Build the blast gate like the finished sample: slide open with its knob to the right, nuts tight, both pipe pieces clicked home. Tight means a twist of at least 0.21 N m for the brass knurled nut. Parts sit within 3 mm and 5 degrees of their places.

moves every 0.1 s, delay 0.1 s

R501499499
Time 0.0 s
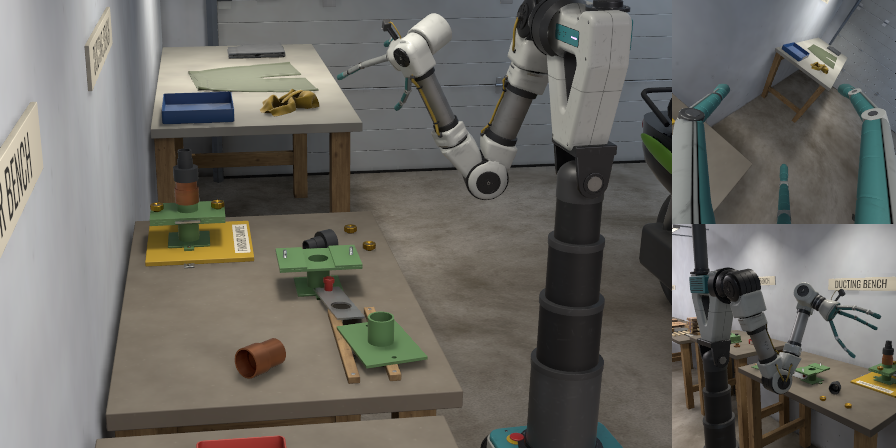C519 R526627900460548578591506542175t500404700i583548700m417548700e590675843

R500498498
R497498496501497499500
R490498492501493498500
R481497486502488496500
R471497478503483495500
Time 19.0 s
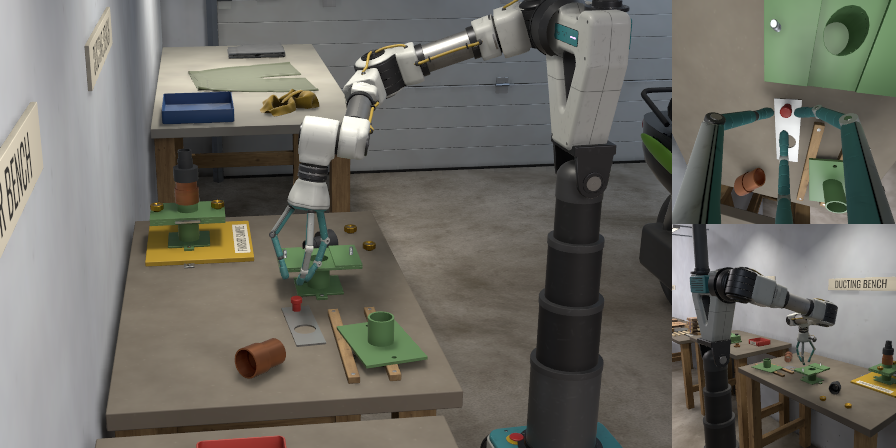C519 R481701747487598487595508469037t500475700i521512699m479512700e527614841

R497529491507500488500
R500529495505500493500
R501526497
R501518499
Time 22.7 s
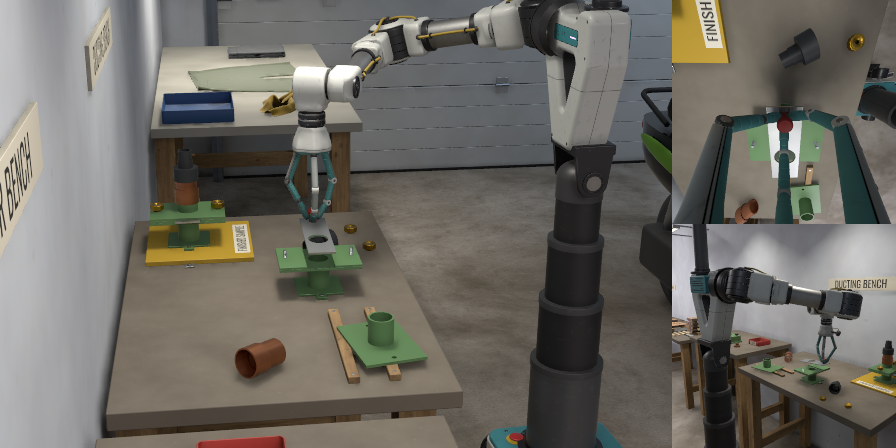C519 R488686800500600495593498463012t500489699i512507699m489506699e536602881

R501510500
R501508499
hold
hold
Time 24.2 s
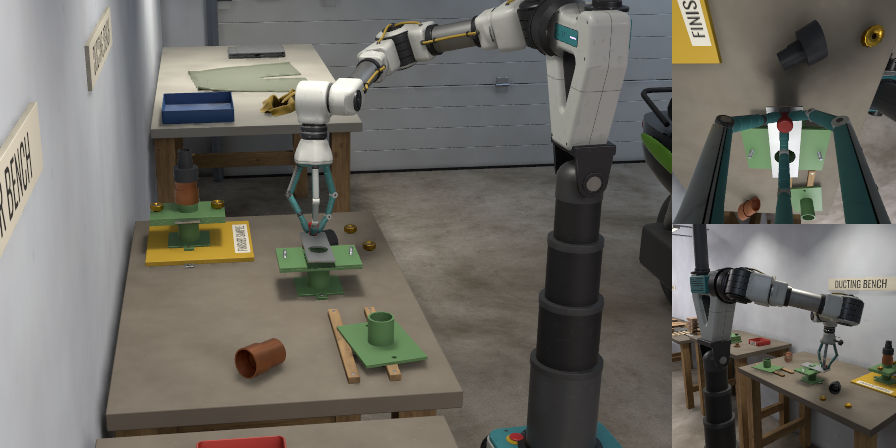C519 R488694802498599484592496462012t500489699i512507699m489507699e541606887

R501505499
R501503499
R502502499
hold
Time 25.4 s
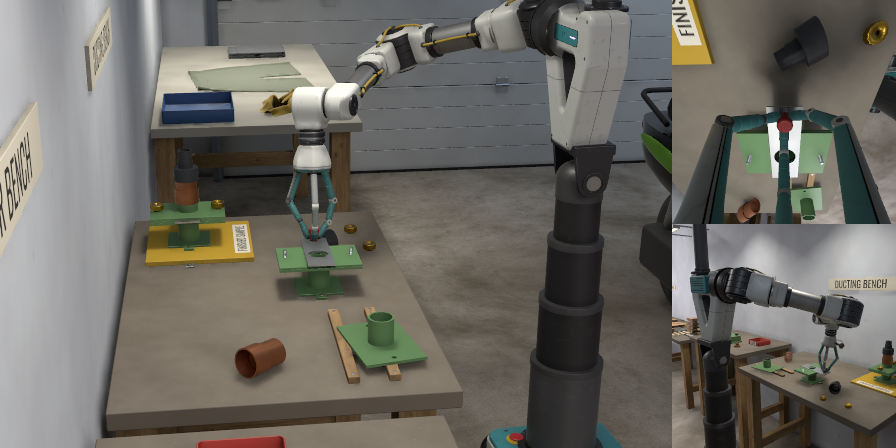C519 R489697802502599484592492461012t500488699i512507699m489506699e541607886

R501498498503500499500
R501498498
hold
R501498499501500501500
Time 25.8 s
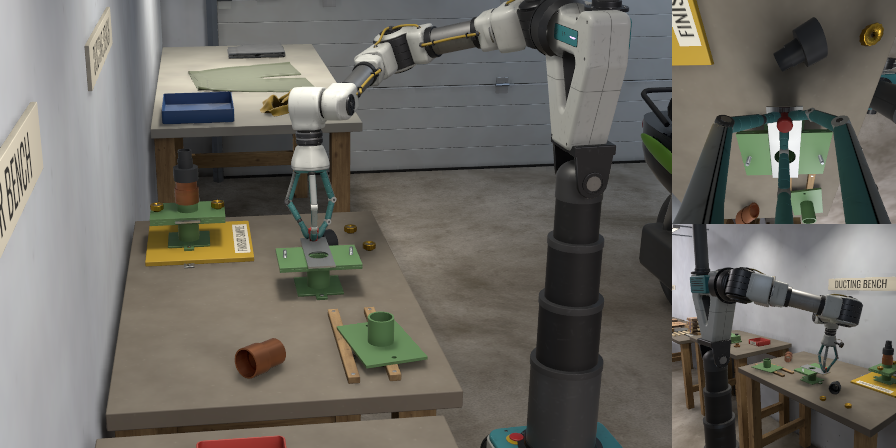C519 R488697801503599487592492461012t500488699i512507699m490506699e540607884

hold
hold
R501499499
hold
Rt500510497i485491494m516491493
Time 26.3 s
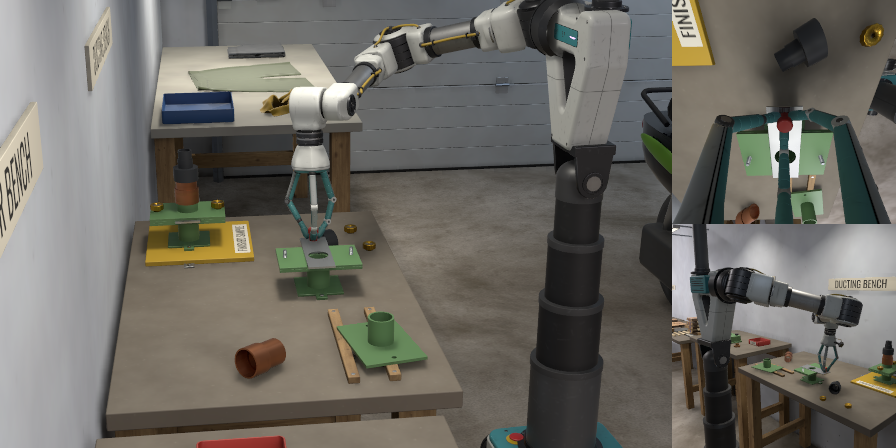C519 R488697802502599487592493461012t500488699i512507699m490506699e539607884

Rt500503499i495497498m505497498
Rt500499500i501500500m499500500
Rt500499500i501501500m499501500
Rt500498500i501501500m499501500
Rt500498500i502501500m499501500
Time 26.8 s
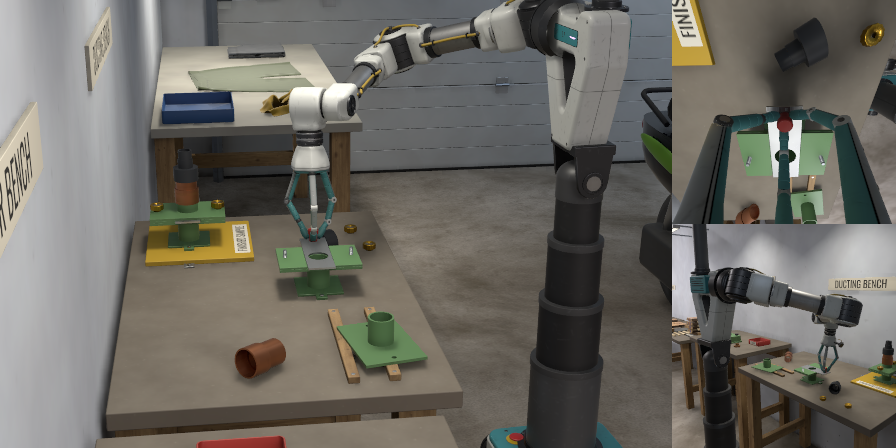C519 R488697801502599487592493461016t500486699i514508699m488507700e539607884

Rt500494500i505503500m494503500
Rt500493500i506503500m492504499
Rt500494500i504502500m494503499
Rm498501500
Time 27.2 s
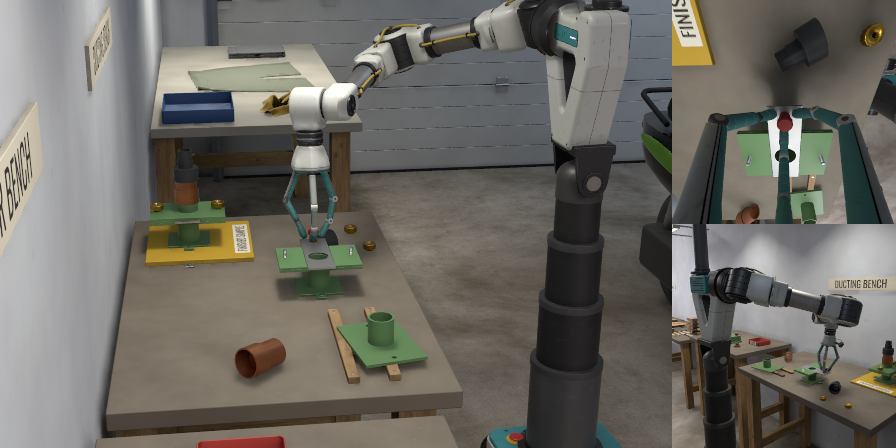C519 R488697801502599487592493461030t500479699i519511699m481511699e539607884

hold
hold
R502485499t500493500i505503500m495503500
R503473496t500488500i510506500m490506500e498487503
R508466481499501500500t500484500i514508500m486508500e494486497
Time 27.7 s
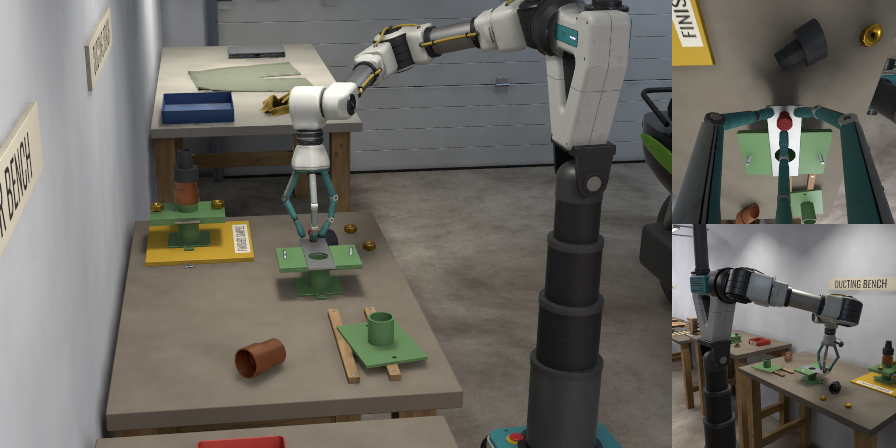C519 R488695801502599487592493461039t500474699i522513699m478513700e539607884

R516469463497502500500t500483500i515509500m485509500
R523480445496503500500i511507500m489507500
R527489435495504500500i506504500
R529497430495504500500
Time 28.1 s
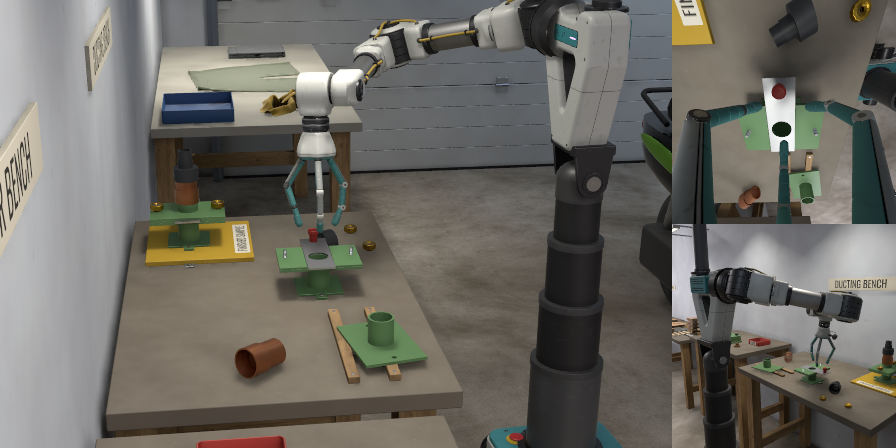C519 R492687790502599484591492459077t500455699i539522699m461523700e537604882

R529500429495504500500m499500500
R530501428494504500500e488513462
R530501428494504501500
R531502428494504501500
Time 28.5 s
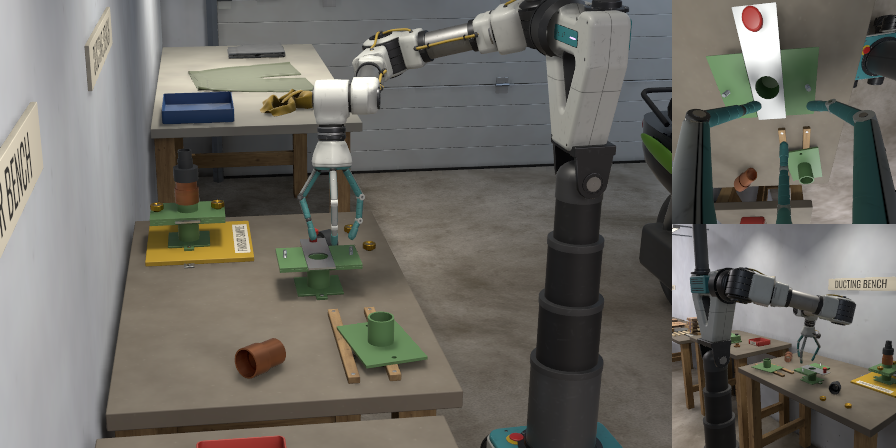C519 R501687768501598479589489456079t500454699i540523699m460523700e532608870

R531502428494504501500
R530502428494504500500
R530502428494504500500
R530502428494504500500
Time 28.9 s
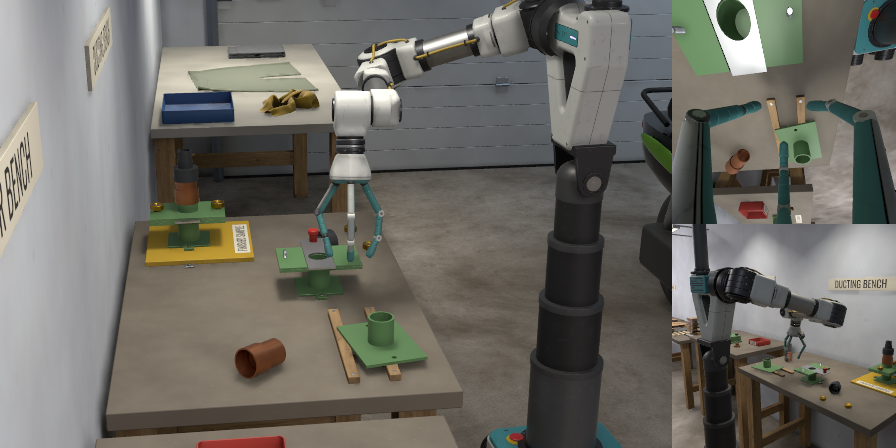C519 R510688745499596473587487453079t500454699i540523699m460523700e529613855

R530501429494504500500
R530501430494504500500e502513449
R529502433494504500500
R525501443495504501500
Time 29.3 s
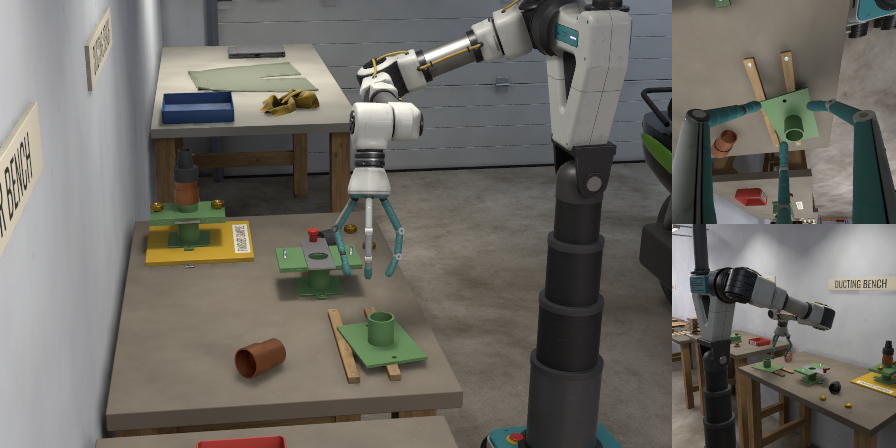C519 R517688725499595468585484450079t500454699i540523699m460523700e529618839

R519501455496503501500
R512500472
hold
hold
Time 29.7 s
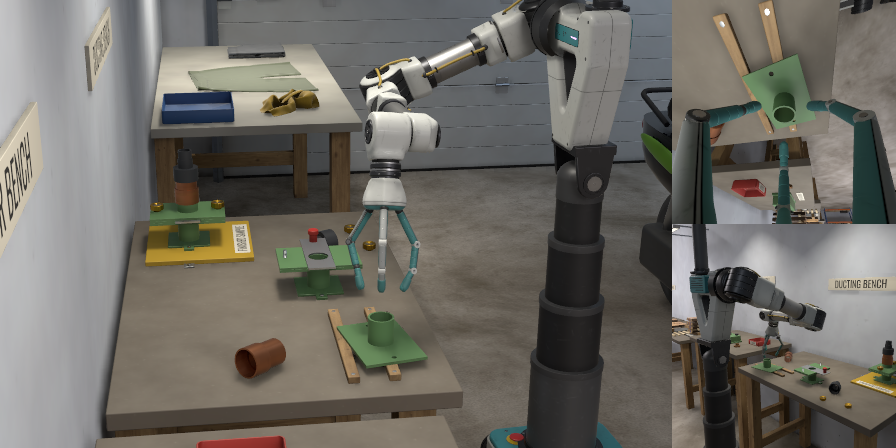C519 R523689709497593464583483448079t500454699i540523699m460523700e530621826

hold
hold
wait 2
R501507496
R500517492
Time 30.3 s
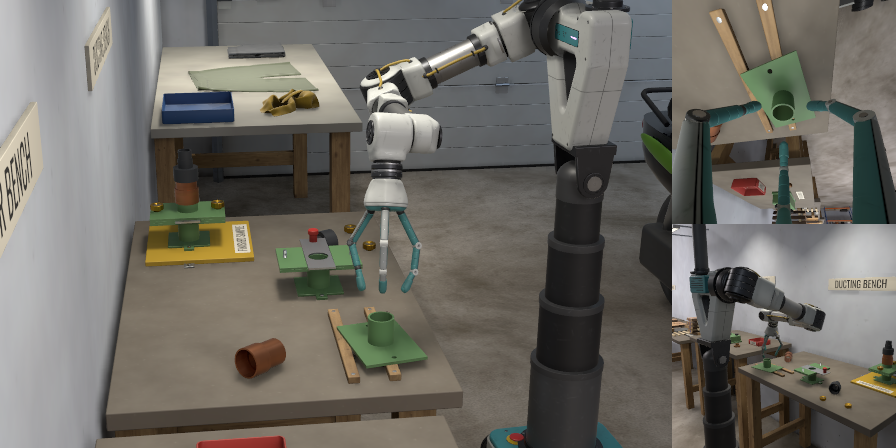C519 R524689708497593464583483448079t500454699i540523699m460523700e530621826

R500527488
R499532486500501500500
R499532486
R500529488
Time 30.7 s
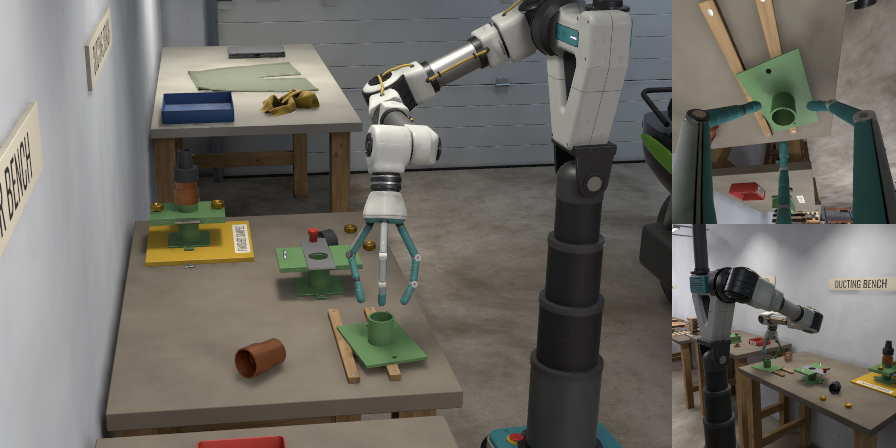C519 R523694705497593464583482448079t500454699i540523699m460523700e532624822

R500525489
R501521491
R501514494
R501507496
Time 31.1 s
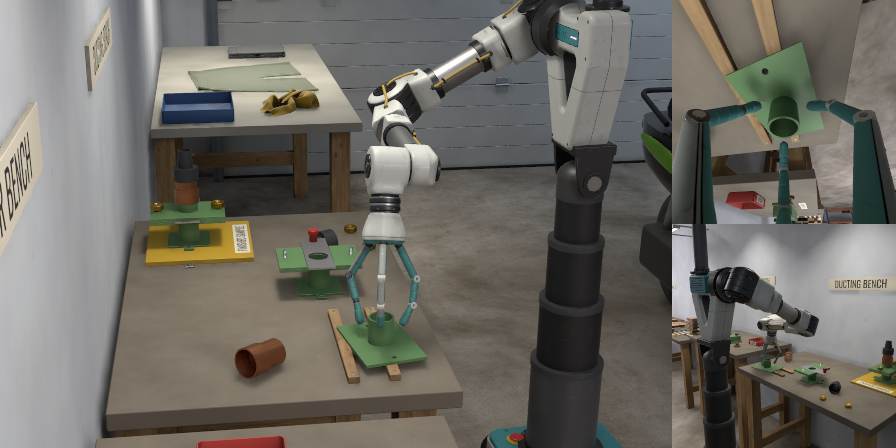C519 R523705701497593464583482447079t500454699i540523699m460523700e535628818

hold
hold
hold
hold
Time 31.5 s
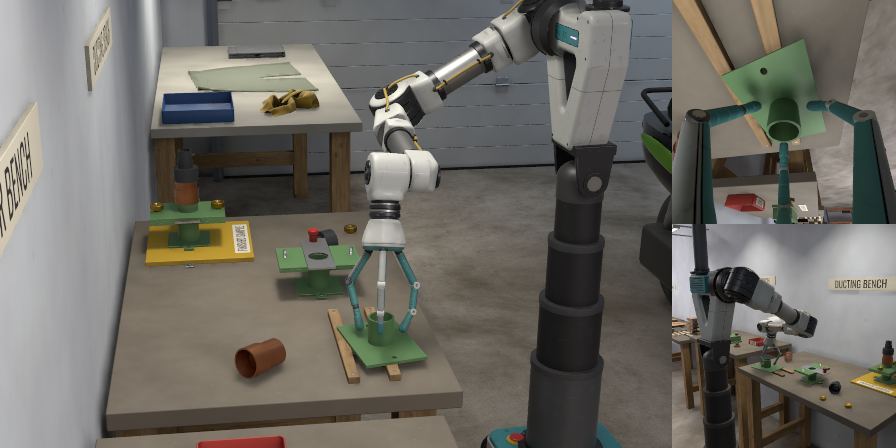C519 R523707701497593464583482447079t500454699i540523699m460523700e536629818

hold
Rt500505500i495497500m505497500
Rt500511500i490494500m510495500
Rt500512500i490494500m511494500
Rt500512500i490494500m511494500
Rt500512500i490494500m511494500
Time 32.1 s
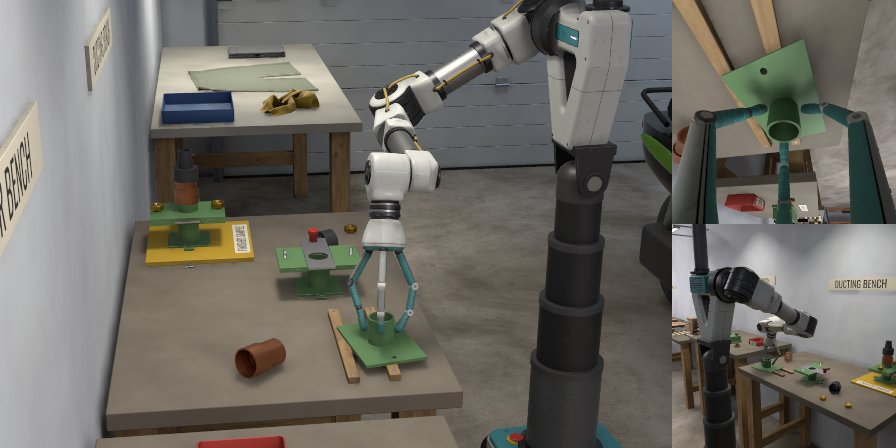C519 R523707701497593464583482447059t500464699i531518699m469518700e536629818

Rt500502499i496498499m504498499
Rt500508498i490494497m512493496
Rt500515495i481489493m521487492
Rt500519495i477487493m524485492
Rt500518495
R501491500
R500479501500501500500m523485492
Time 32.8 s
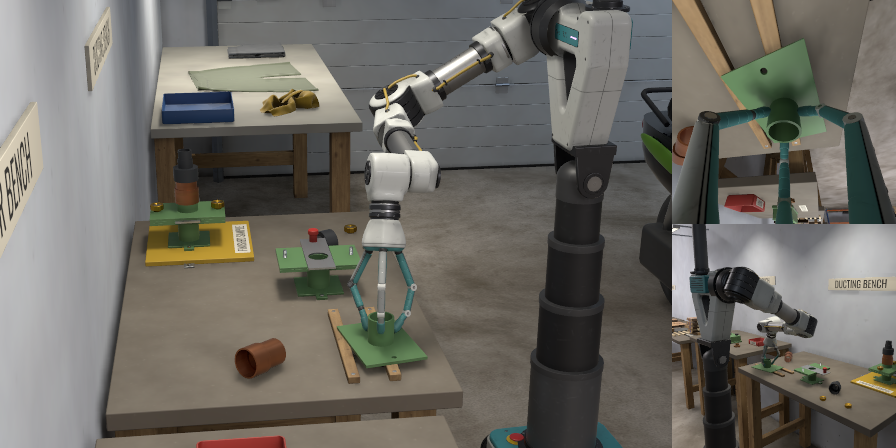C519 R523707701497593464583482447046t500471698i525515699m474516699e536629818

R496468511501508499500
R490463527503519497500
R484464545506530496500e489488530
R479469557507538496500e491491535
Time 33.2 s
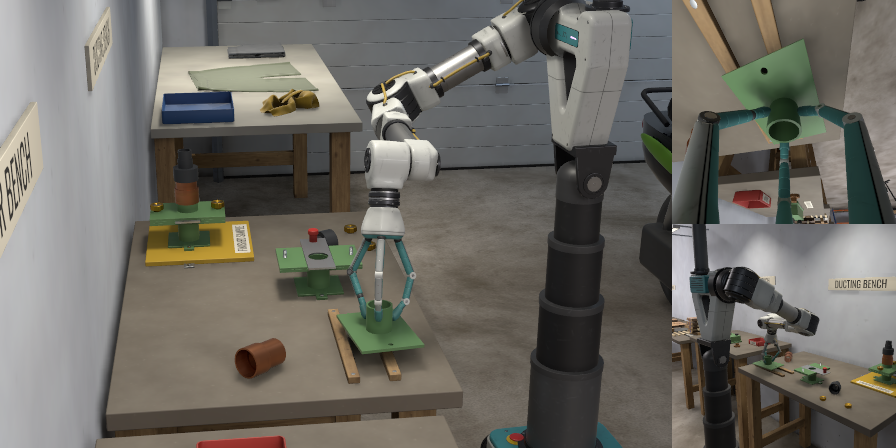C519 R521700704495594465579482441045t500471698i525514699m475515699e534627820

R477473562507542496500e493493537
R476476564506544497500e496496537
R476478564506545498500e498497536
R476479564505545500500e499498535
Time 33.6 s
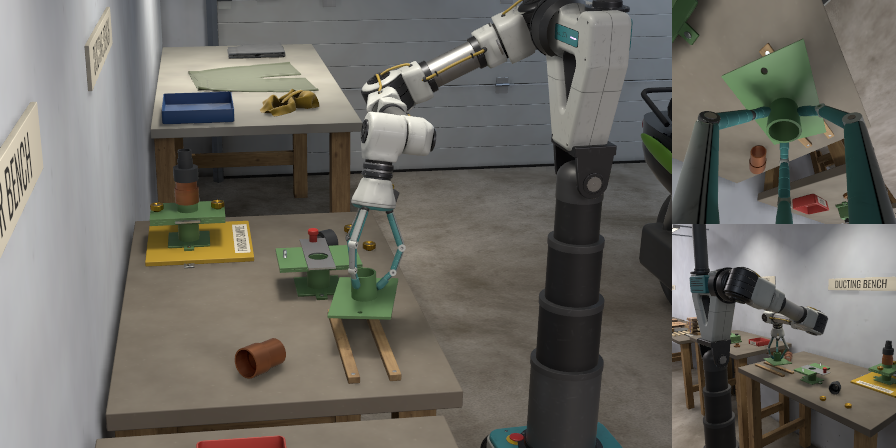C519 R514691723487596476546484413045t500471698i525514699m475515699e532625832

R476479565504545501500
R475478564503545503500
R476479565502545504500t500517496m522484492
R475479564501545506500
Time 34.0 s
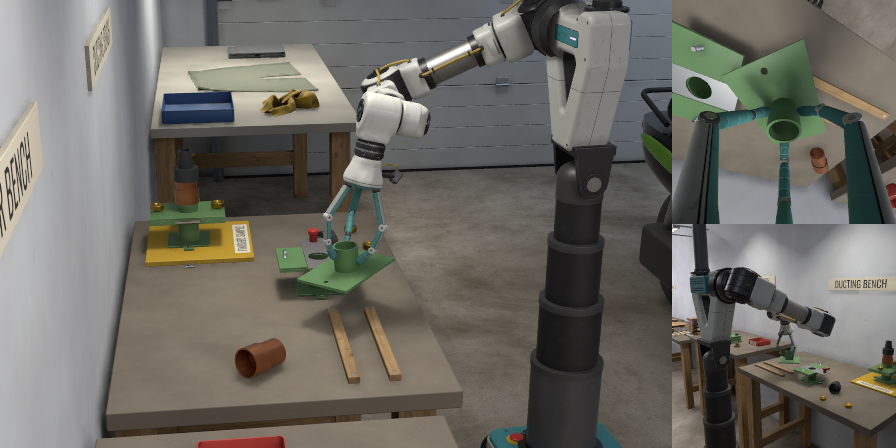C519 R505685745478597488500488401045t500471698i525514699m475515699e532624843

R476480564500545507500
R476479562499543508500
R480486554499538508500
R486497541499529506500e507503521
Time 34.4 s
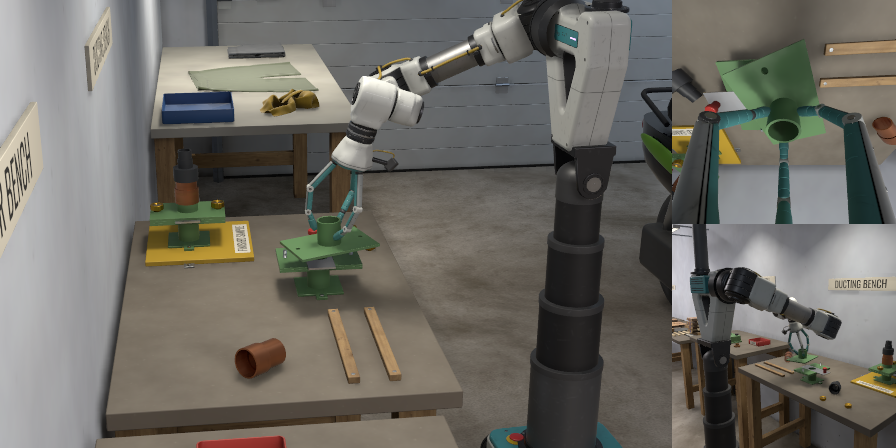C519 R497679766469595502454486412045t500471698i525514699m474515699e534625854

R491506526500519505500
R496510513
R499511505
R501510501
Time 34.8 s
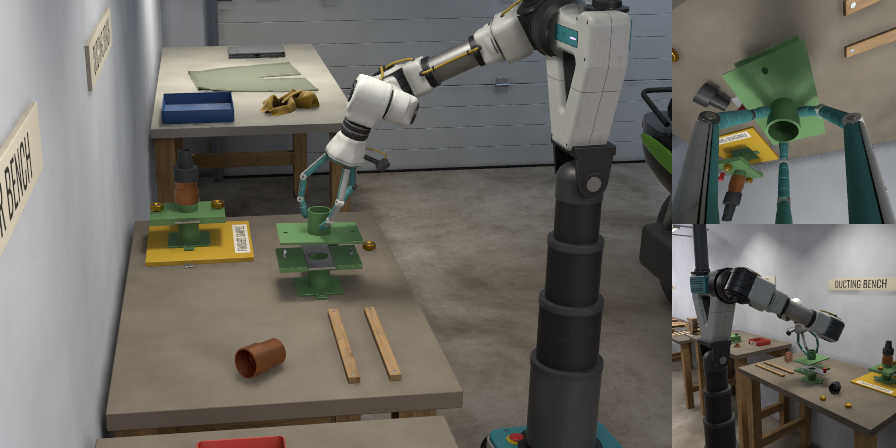C519 R492680777465593509434482427045t500471698i525514699m474514699e536627859

R501508500
hold
hold
hold
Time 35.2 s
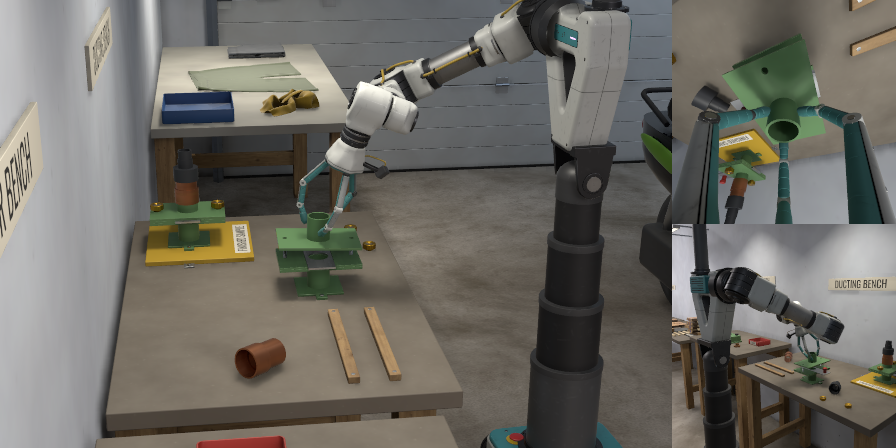C519 R492683778465593510433482428045t500471698i525514699m474514699e537628859

hold
hold
Ri479487492
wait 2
R502499499500500499500
R501501499499499498500
R501503498499499497500
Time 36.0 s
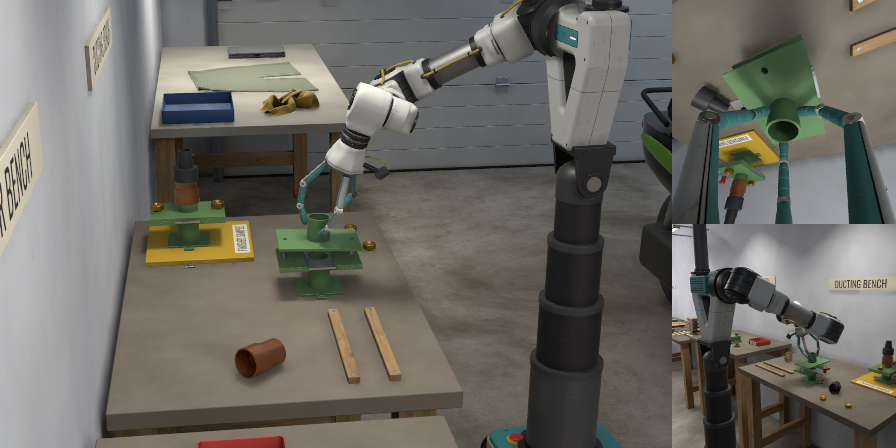C519 R492684778465593510433482428045t500471699i525514699m474514699e537628859

R500504499499498497500
R500504499
R501505499
R501505499
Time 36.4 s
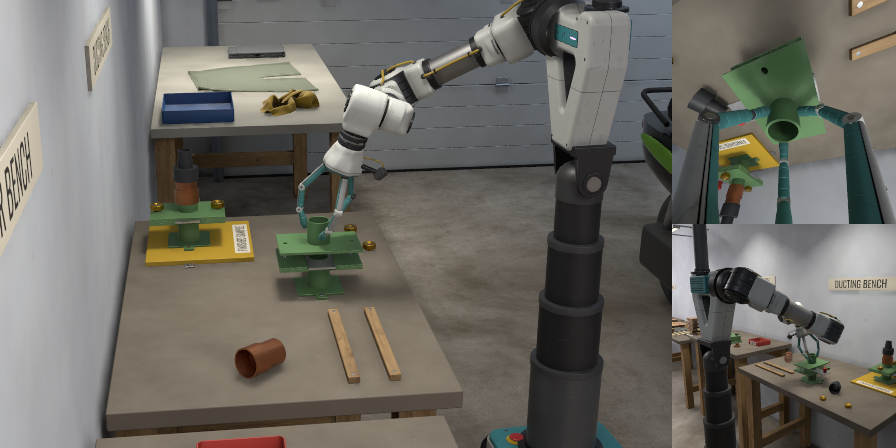C519 R492685778467594509434484427045t500471699i525514699m474514699e537628859

R502506499
R502506499
R502506499
R501505499500500500500i480486493
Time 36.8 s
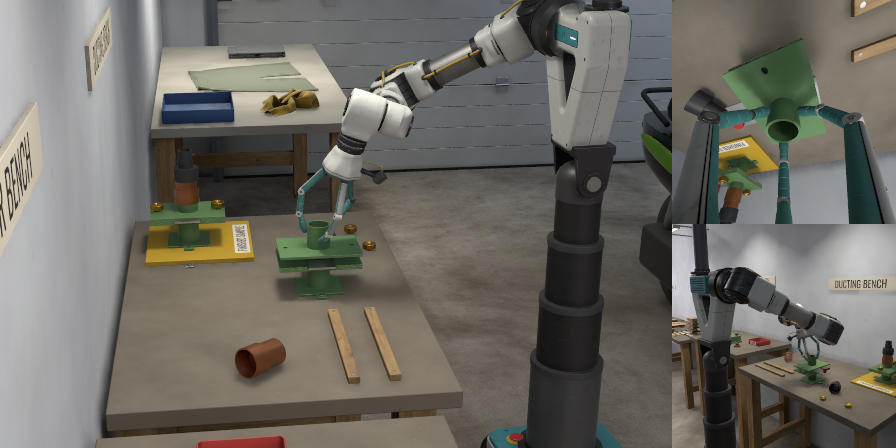C519 R492688778468594508434484427045t500470699i524514699m474514699e538629859

R501505499
R501505499
R502506499
R502505499
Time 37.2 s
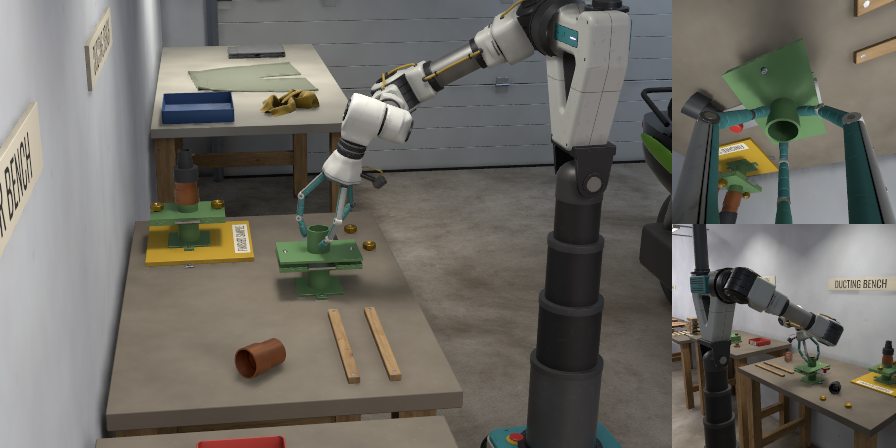C519 R492690778468594508434484427045t500470699i525514699m474514699e538630859

hold
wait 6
R501499499t500509498i490493497m511492497
Rt500499500i500500501m500500501
Ri501500500m499500500
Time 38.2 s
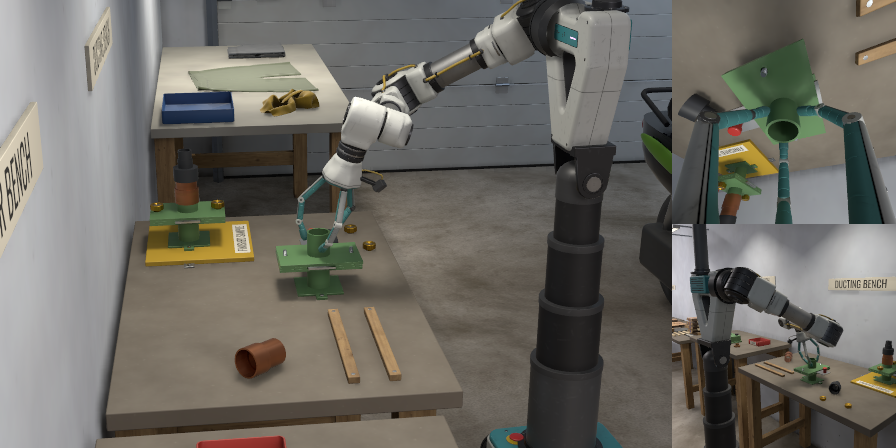C519 R492692778468594508434484427046t500470699i525514699m474514699e539631859

Rt500499500i501501500m499501500
Rt500499500i502501499m499501499
Rt500498500i502501500m498501500
R502499500t500492500i507504500m494504500
hold
Rt500496500i505503500
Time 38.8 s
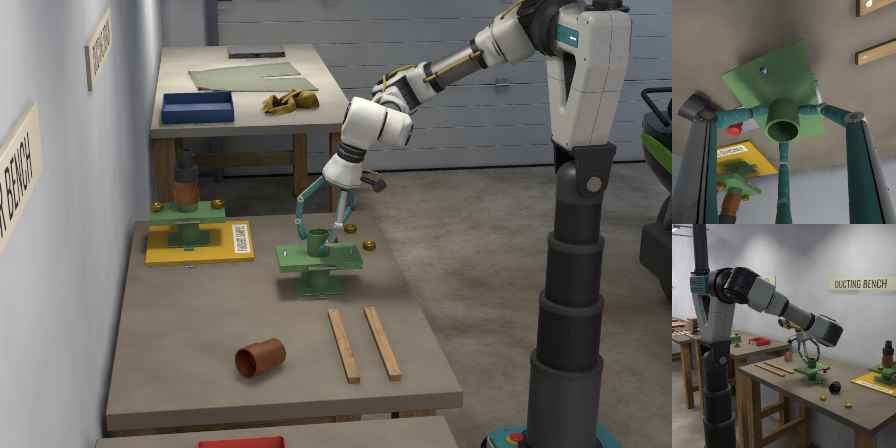C519 R492692777468594508434484427055t500465699i529516699m470517699e539631859

hold
hold
hold
R504488498t500501500i498499500m503499500
R509476499500499499500t500506500i491496499m509495499
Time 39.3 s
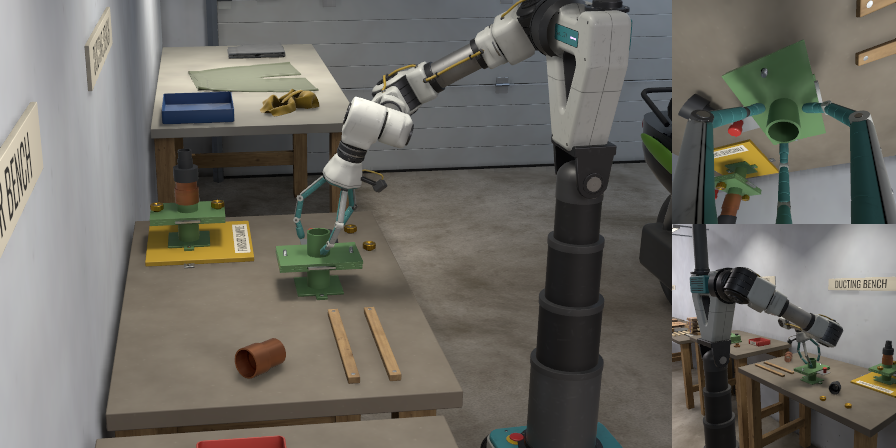C519 R492692778468594508434484427065t500461699i534519699m467519699e539631859

R516467507502493498500t500501500i498499500m502499500
R522466519504486495500t500499501i502502501m497501501e497480525
R525479536506477492500i505503501m496501500e504477543
R525495550507470490500
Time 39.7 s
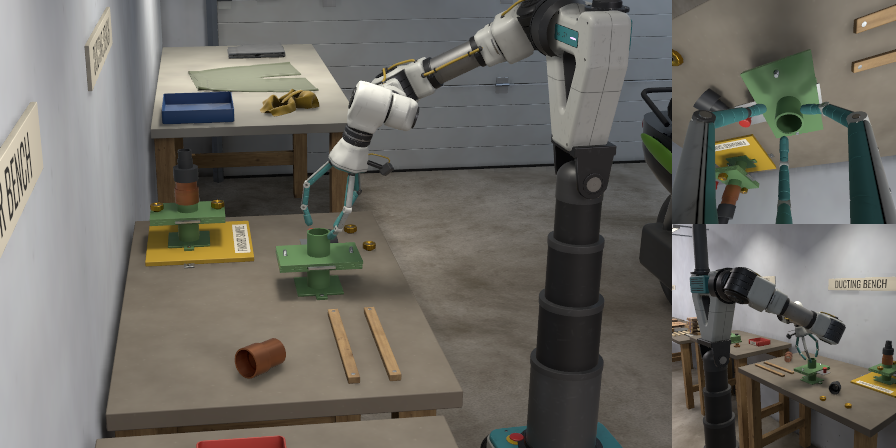C519 R497683780470595507440487421061t500462699i532518699m468518700e538628862

R525509559507465488500m499501500
R525515563507462488500
R525516564506461488500
R525517564505460488500
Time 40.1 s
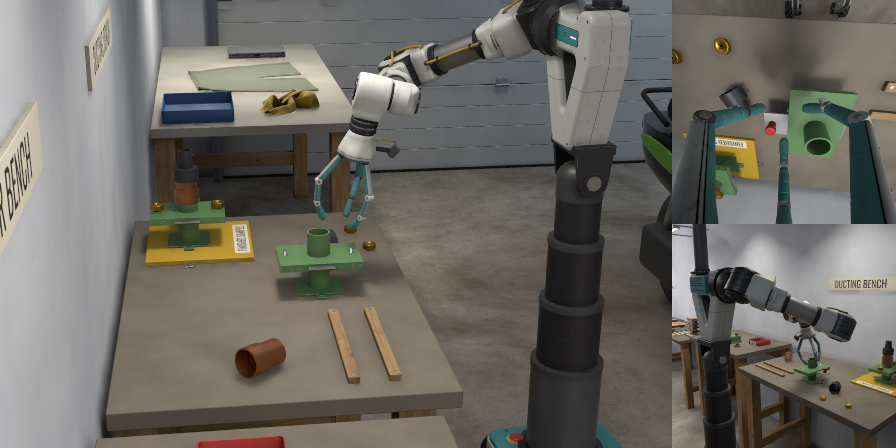C519 R505686799479598505473499404064t500462700i533519700m466519700e543621880

R525517564504460488500
R525517564503460488500
R524517562502461489500
R523516559501463490500
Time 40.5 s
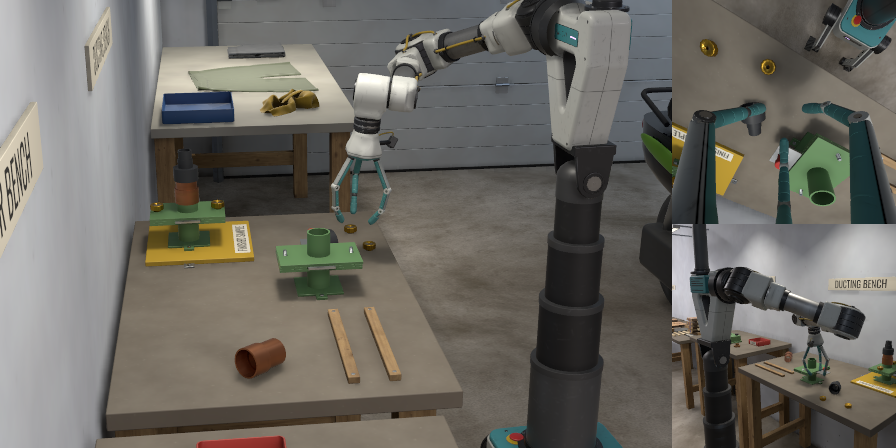C519 R514692819490600503516504401064t500462700i533519700m466520700e554614899

R519513549500468492500
R516509538499475494500
R510505523500484496500
hold
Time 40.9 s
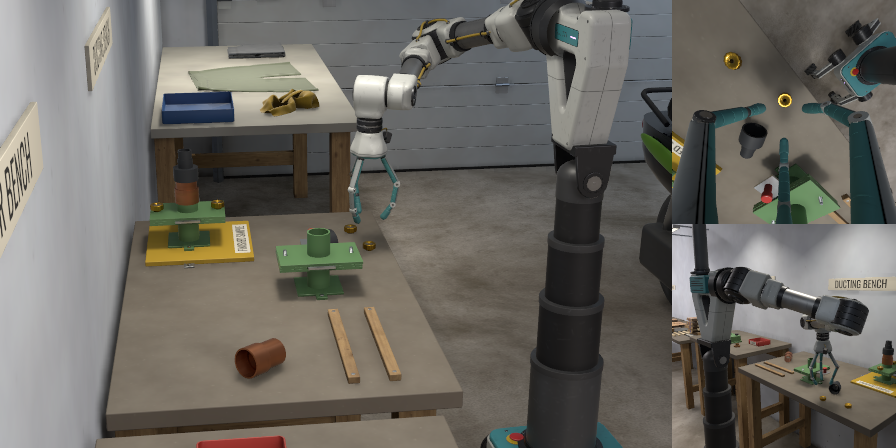C519 R520696834499600500548501412064t500462700i533519700m466520700e565607911

R502500503500497499500
hold
hold
hold
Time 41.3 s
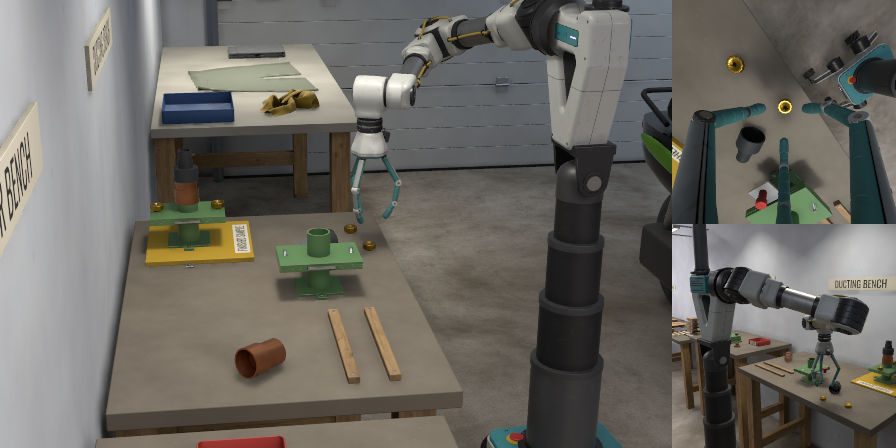C519 R521697836500600500552500414064t500462700i533519700m466520700e567606912

hold
R502508499t500505500i496497500m504497500
R502518499
R502529499t500506500i496497500m505497500
R501533499t500505500i495498500m505498500
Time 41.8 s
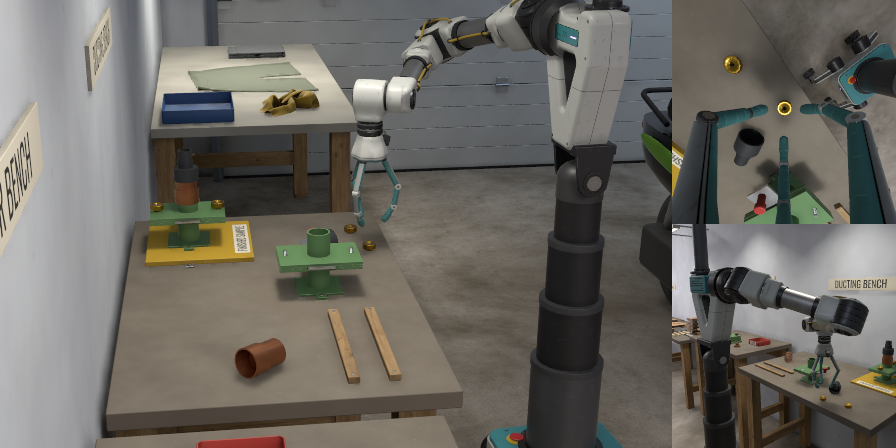C519 R521700836500600500552500414056t500466700i530517700m470517700e567607912

R502534498t500504499i495498499m505497499
R502531499t500514496i483490495m517490495e498509495
R502527499t500501500i499499500m501499500
R501522499t500497501
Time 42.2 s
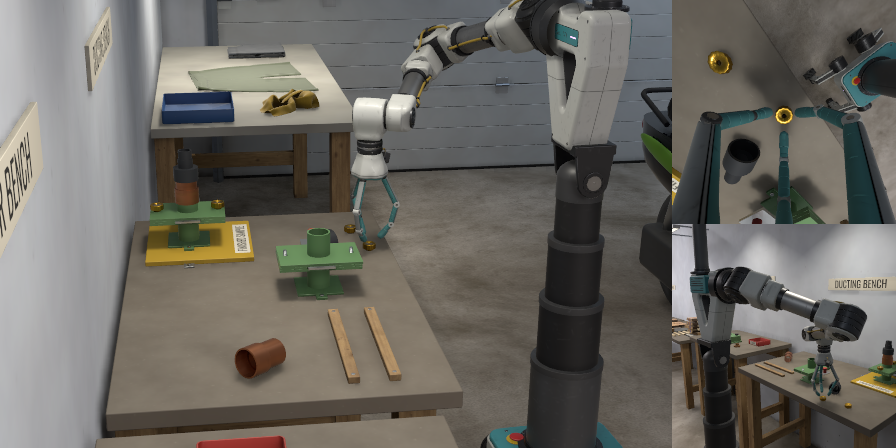C519 R521710836500600500552500414030t500477697i518510697m482510697e567611910

R501514499
Ri503502501
hold
hold
